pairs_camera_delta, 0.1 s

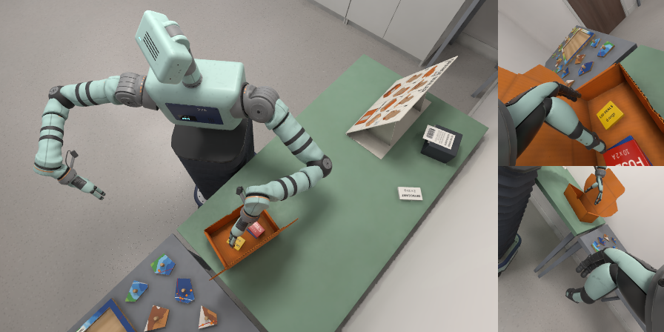R -591 102 1102, 4 41 91, 83 49 -26, 33, tips 12 17 104, 18 62 105, 3 62 105. L -33 240 1018, 4 42 91, 59 -74 31, 81, tips 12 10 103, 18 -88 105, 3 -90 105. Base. Camera 1143, -4 -41 -91

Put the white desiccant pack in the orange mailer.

R: position x=+1 y=-1 z=-1 rotation rx=+0.0 ry=-0.1 rz=+0.1 thumb thumb_x=-1 thumb_y=+0 thumb_z=-1 index index_x=+0 index_y=+1 index_z=+0 | L: position x=+45 y=-30 z=+0 rotation rx=+0.4 ry=+1.6 rz=+3.1 thumb thumb_x=+0 thumb_y=+0 thumb_z=+0 index index_x=+0 index_y=-1 index_z=+0 middle middle_x=+0 middle_y=+0 middle_z=+0 | base forward=+0 left=+0 turn_left=+0.0
